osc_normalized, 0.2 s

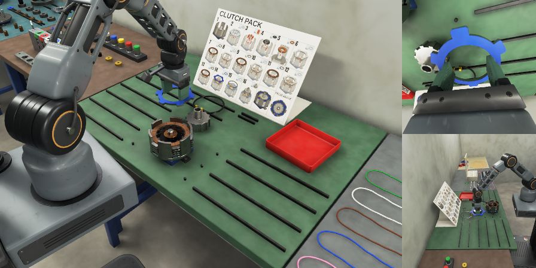R 513 192 91, 1 1 -100, -13 99 1, 66. Base. Camera -61 -631 703, 50 60 -62, 77 -64 -1

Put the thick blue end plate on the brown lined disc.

[-0.194, -0.219, 0.071, 0.000, 0.000, 0.000, -0.56, 0.000, 0.000, 0.000]
